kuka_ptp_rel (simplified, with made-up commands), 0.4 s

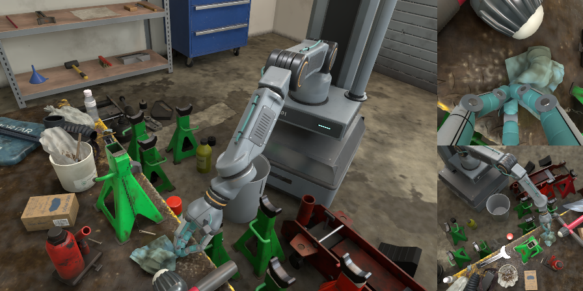R joints -4 73 53 -50 26 126, 866 -14 308, 59 -22 -78, -11 -97 19, 0, tips 0 -6 148, 7 2 149, -8 5 149. Torso joints 21. Camera 1205 296 980, -68 -43 -60, -56 83 4

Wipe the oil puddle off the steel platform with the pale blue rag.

PTP_REL {A1 -0.41, A2 1.91, A3 -3.68, A4 -1.22, A5 0.87, A6 0.60}
GRIP(0.9)
